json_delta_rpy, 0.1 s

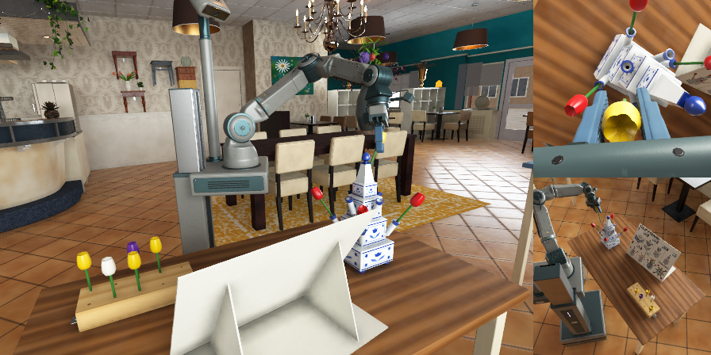R 520 -308 339, -2 -30 -95, -42 -86 28, 28. Base. Camera 184 -1215 487, -2 97 -24, 100 1 -4

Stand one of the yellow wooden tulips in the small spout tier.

{"arm": {"position": {"x": 9.3, "y": -8.3, "z": -5.7}, "rotation": {"roll": -0.2, "pitch": 0.2, "yaw": 0.8}, "grip": 0.16}}
